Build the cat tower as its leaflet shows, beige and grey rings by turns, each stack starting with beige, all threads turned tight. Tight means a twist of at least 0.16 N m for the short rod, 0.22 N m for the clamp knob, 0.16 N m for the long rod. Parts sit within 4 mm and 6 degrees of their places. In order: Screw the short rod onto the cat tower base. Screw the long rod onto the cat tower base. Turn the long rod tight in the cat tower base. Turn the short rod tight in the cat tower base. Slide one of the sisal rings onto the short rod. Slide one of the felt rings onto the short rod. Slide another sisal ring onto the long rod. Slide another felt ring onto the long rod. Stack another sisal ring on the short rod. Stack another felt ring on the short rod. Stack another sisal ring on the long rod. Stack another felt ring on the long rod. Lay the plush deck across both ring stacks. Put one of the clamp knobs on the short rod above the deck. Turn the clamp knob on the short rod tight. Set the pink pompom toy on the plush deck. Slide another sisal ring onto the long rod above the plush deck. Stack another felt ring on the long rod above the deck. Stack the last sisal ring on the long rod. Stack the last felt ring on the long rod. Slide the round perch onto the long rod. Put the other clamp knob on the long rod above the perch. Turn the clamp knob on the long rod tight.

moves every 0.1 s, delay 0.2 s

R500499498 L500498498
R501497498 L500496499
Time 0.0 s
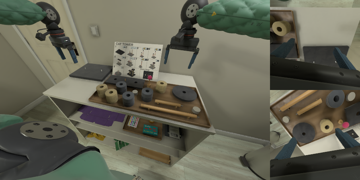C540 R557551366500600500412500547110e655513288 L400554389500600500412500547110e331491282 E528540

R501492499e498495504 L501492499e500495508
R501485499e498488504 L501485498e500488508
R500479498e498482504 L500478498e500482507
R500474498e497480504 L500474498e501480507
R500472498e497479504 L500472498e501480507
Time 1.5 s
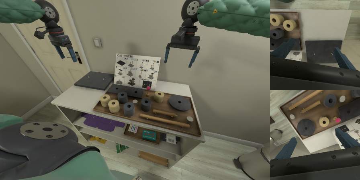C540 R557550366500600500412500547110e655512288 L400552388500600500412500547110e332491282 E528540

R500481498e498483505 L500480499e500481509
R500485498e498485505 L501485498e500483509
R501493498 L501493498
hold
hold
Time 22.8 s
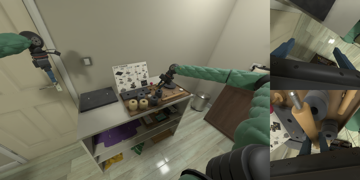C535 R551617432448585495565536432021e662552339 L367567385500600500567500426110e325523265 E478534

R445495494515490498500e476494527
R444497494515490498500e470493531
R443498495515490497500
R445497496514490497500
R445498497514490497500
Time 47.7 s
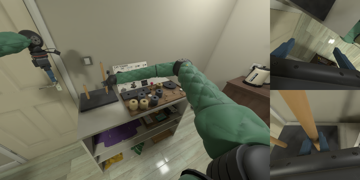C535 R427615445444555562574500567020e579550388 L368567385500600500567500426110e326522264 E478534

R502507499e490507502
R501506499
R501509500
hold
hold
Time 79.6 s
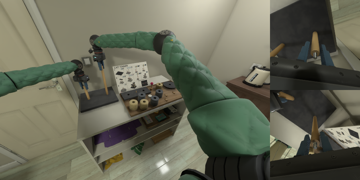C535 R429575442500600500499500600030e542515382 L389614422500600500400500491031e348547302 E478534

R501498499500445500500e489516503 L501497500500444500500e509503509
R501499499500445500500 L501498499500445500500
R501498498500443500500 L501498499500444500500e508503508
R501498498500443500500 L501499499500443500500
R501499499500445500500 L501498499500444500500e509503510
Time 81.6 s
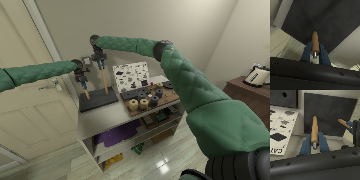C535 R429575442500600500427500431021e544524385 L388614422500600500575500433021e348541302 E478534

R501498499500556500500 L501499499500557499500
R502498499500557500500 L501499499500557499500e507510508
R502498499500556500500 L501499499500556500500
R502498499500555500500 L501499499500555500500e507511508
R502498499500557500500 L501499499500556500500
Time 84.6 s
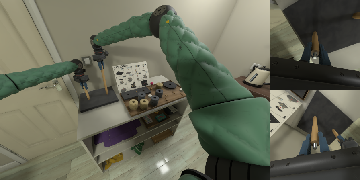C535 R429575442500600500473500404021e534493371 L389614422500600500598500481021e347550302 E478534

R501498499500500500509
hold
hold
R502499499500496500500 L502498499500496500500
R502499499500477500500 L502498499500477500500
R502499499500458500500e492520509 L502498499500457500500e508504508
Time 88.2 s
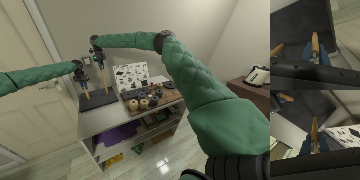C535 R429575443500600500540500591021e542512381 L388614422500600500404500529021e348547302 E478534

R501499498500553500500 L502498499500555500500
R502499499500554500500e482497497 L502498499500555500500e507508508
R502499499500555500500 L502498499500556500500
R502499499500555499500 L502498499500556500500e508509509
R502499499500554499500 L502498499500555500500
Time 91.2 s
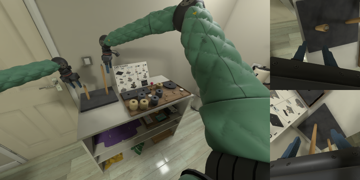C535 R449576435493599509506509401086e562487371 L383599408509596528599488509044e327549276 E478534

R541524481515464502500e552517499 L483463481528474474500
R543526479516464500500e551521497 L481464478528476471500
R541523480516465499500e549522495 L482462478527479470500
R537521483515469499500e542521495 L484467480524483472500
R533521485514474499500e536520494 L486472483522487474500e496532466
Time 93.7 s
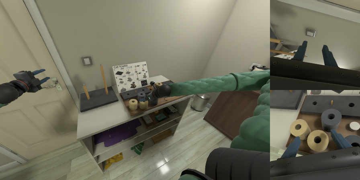C535 R521622402445567549567500575086e664542336 L359559386506500600500400500044e311580215 E478534

hold
hold
R500506500
R500515501e493508510
R499524503
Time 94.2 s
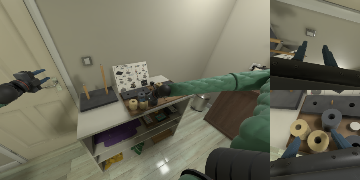C535 R520622402445567549567500575086e663543337 L359559386506500600500400500044e311580215 E478534

R499529503
R498523502
R499516500e494511509
R500507499
hold
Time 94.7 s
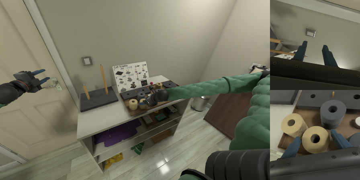C535 R519634404445567549567500575086e661547341 L359559386506500600500400500044e311580215 E478534

hold
R500499499500500500460
R499499499500500500460
R500499499500500500460
R500498499500500500460
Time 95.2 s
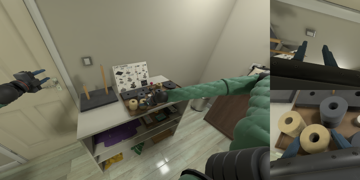C535 R519636404445567549567500575074e661550341 L359559386506500600500400500044e311580215 E478534

R500497499500500500490
R500491499501500500490e500503501
R500481499501500500490e503505497
R499467499e504502495
R494456500e500497499
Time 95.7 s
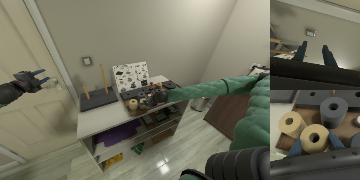C535 R519635404445567550567500575066e661550341 L359559386506500600500400500044e311580215 E478534

R480457502e487488515
R465463505500501500500
R454475507
R448485507500501500500e452483547
R447488508
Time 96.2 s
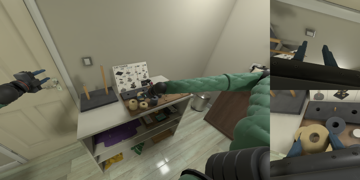C534 R511616405445567550567500574066e658548344 L359559386506500600500400500044e310580215 E478534

R448488508500502500500
R449489506e447489539
R448489507e443489537
R447488508501501500500e443490534
R448489508e444491530
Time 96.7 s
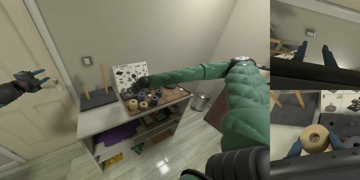C535 R481609410446567551569500573066e629538368 L359559386506500600500400500044e311580214 E478534

R448490507500501501500e442494527
R449489508500502501500e443494524
R449489508e442494521
R450489508501501500500e443495518
R450489507e444495515
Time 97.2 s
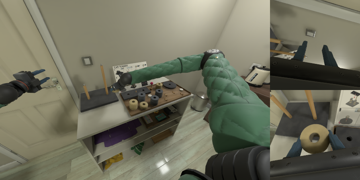C535 R452605415448567552571500571066e601534381 L359560385506500600500400500044e311580214 E478534

R450488507500501500500e443496513
R449488508e442499511
R449489508501501501500e443497508
R449489508501501501500
R449488508500502501500
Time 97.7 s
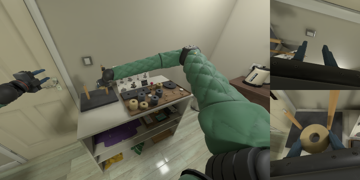C535 R425600419449568553572500570066e573530387 L360559385506500600500400500044e312580214 E478534

R449488508e442502502
R450489508501501500500e442501499
R453490507501501500500e444502497
R460494506e452507497
R476499504e467508498
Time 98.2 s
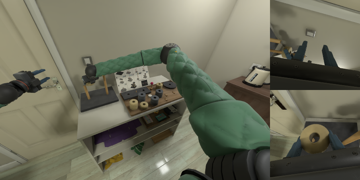C535 R400595424450567554573500568066e551528387 L360559385506500600500400500044e312580214 E478534

R493506501
R501506500
R502502499
hold
hold
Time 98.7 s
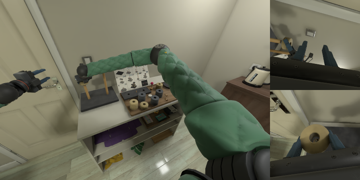C535 R388597426450567555574500568066e540530387 L361559385506500600500400500044e312580214 E478534

hold
hold
hold
hold
R503498500
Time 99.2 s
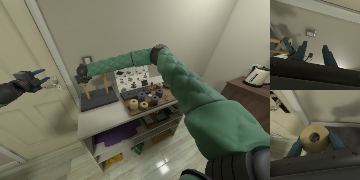C535 R388597426450567555574500568066e540530387 L360559385506500600500400500044e312580214 E478534

R504498500
hold
hold
hold
R498503499
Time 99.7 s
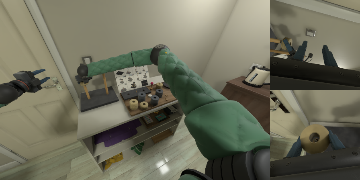C535 R389597426450567555574500568066e540530387 L360559385506500600500400500044e312580214 E478534

R496507499
R497510499
R501512500
R502518500
R502524500e489519501
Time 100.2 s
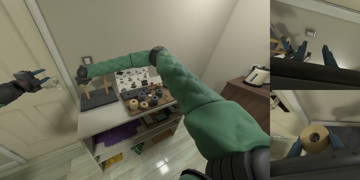C535 R387601426450567555574500568066e538532387 L360559385506500600500400500044e312580214 E478534

R502535499e487524501 L502498499
R502545499e488533502
R501551499e487537501
R501549499e485537500
R502544498e487535500
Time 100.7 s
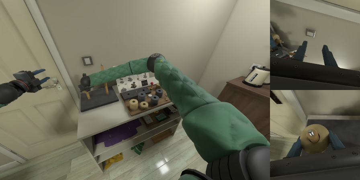C535 R387620426450567555574500568066e536542388 L360559385506500600500400500044e312580214 E478534

R502534499e488528499
R502523498e489520498
R502515498
R501503500
hold
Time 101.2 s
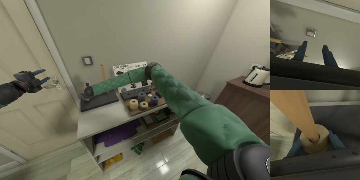C535 R387639425450567555574500568066e534556388 L361560385506500600500400500044e312580214 E478534

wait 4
R500498499
hold
hold
R501499500500500500520
hold
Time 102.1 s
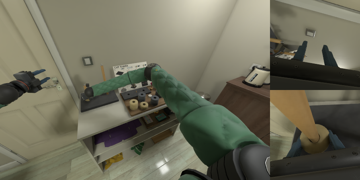C535 R387640426450567555574500568066e533557388 L360560385506500600500400500044e312580214 E478534

hold
R502498499
R503497498
R507494493
R514490487
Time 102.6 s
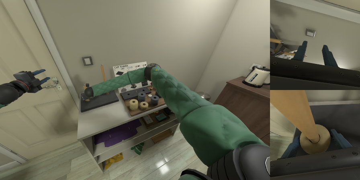C535 R387640426450567555574500568086e533557388 L360560385506500600500400500044e312580214 E478534

R526484480e519493504
R538479477e530488504 Le500502505
R549479483e541489504
R555484491e546490502
R557485498e548490501
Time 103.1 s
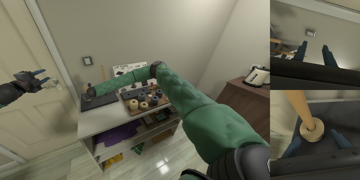C535 R397634418450567555574500568086e544553389 L361560385506500600500400500044e312579214 E478534

R558488499e550491498
R556485500e549489496
R558489498e551494494
R559484500e553492491
R558489499e550495489
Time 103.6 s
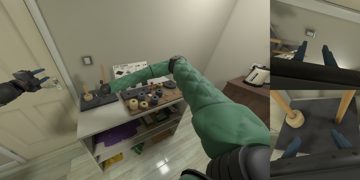C535 R426626416450567555574500568086e572545389 L360559385506500600500400500044e312579214 E478534

R559491499e551497486
R559489500e553495483
R559493499e553498480
R557493499e551499478
R559495499e552500475
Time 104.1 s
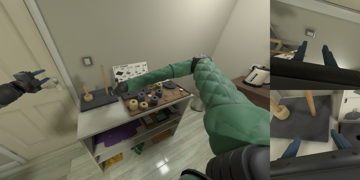C535 R456621416450567555574500568086e604542381 L360560385506500600500400500044e311579214 E478534

R559496499e550500473
R558497499e548502471
R559499499e550505467
R559500499e546508465
R558500500e545506463
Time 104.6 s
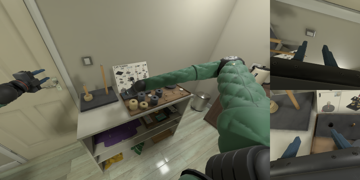C535 R486619416450567555574500568086e633542366 L359559385506500600500400500044e311579214 E478534

R558501499e543515460
R558501499e543518457
R558503499
R556502499
R554504499
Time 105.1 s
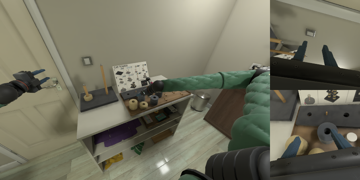C535 R518620416450567555574500568086e659549343 L359559386506500600500400500044e311579214 E478534

R547502499
R536501499
R521500499
R510499499
R503499499
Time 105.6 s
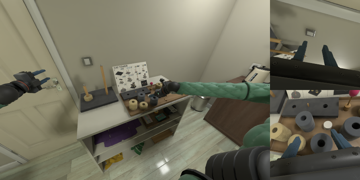C535 R544622416450567555574500568086e676557318 L359559386506500600500400500044e310580215 E478534

hold
hold
hold
hold
R499498498
R498498498
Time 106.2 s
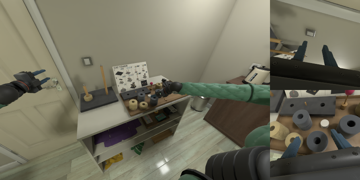C535 R546622416450567555574500568086e676557317 L359560386506500600500400500044e310580215 E478534

hold
hold
hold
R499507500
R499516501
R499524502
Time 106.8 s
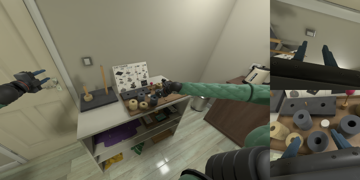C535 R545622415450567555574500568086e676557318 L359560386506500600500400500044e310580215 E478534

R498527501
R498523500
R499516500
R499507500
hold
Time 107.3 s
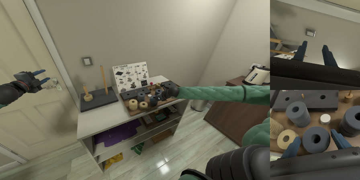C535 R545635417450567555574500568086e673557323 L359560386506500600500400500044e310580215 E478534

R500498498
R500498498500500500460
R500498499500500500460
R500498499500500500460
R500499499500500500460
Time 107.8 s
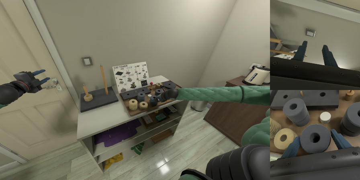C535 R545637417450567555574500568084e673557323 L359560386506500600500400500044e310580215 E478534

R500499499500500500490
R500499499500500500490
R500497499500500500490
R500490499
R498480499
R488469499
R476463500
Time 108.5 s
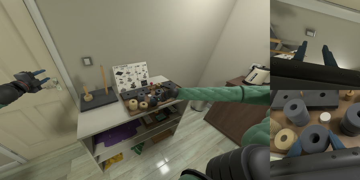C535 R545634417450567555574500568067e674557322 L359560386506500600500400500044e310580215 E478534

R461467502
R451475502
R446480502e465486548
R445479502e461483549
R446478502e459485547
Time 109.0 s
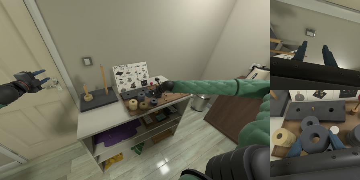C535 R530620418450567554574500568067e667554333 L359560386506500600500400500044e310580215 E478534

R446479501e455485546
R447482500e454487543
R447480501e451487541
R447482502e452488538
R447483502e450489536
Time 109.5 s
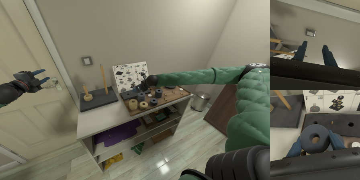C535 R501610419450567554574500568067e647545355 L359559386506500600500400500044e311579214 E478534

R446484502e447488534
R446484502e444490532
R445486502e442492530
R446487502e444491526
R445489502e441494524
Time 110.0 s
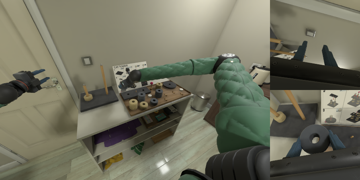C535 R469601421450568554574500568067e617538375 L359559385506500600500400500044e311579214 E478534

R445489502e442494521
R445491502e439497519
R447492502e441499516
R447493502e441499513
R446494502e438501511
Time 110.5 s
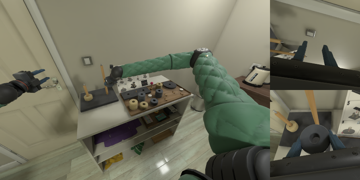C535 R440597423450568554574500568067e588534385 L360559385506500600500400500044e312579214 E478534

R446494502e439502508
R445494502e438503506
R445494502e438503503
R446494503e439505501
R451495502e444507499
